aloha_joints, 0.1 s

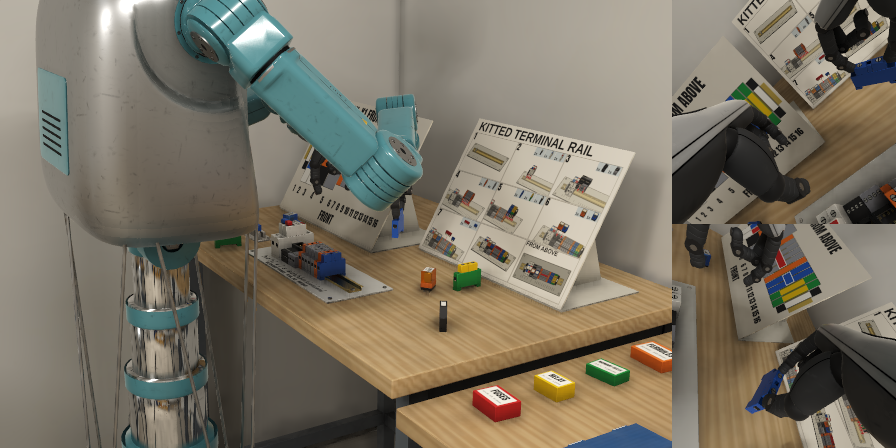R joints 41 27 -55 103 38 -66 13, 459 -54 951, 0 0 -100, 72 70 0, 19, tips 15 23 124, 16 70 125, 6 44 64. L joints 29 27 -53 122 7 -94 58, 409 109 965, 0 0 -100, -100 0 0, 35, tips 15 -12 124, 15 -81 125, 6 -44 74. Torso joints 419. Base. Camera -498 -1468 1402, 48 83 -27, 87 -50 0
[0.508, 0.473, -0.918, 2.137, 0.123, -1.645, 1.006, 0.37, 0.015, -0.012, 0.124, 0.015, -0.081, 0.125, 0.006, -0.044, 0.074, 0.713, 0.469, -0.962, 1.790, 0.671, -1.151, 0.227, 0.20, 0.015, 0.023, 0.124, 0.016, 0.070, 0.125, 0.006, 0.044, 0.064, 0.419, 0.000, 0.000, 0.000]

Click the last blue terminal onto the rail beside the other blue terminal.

[0.494, 0.538, -0.876, 2.097, 0.164, -1.551, 0.978, 0.37, 0.015, -0.012, 0.124, 0.015, -0.081, 0.125, 0.006, -0.044, 0.074, 0.596, 0.445, -0.961, 1.983, 0.381, -1.334, 0.574, 0.05, 0.017, 0.045, 0.118, 0.018, 0.048, 0.118, 0.006, 0.045, 0.063, 0.418, 0.000, 0.000, 0.000]
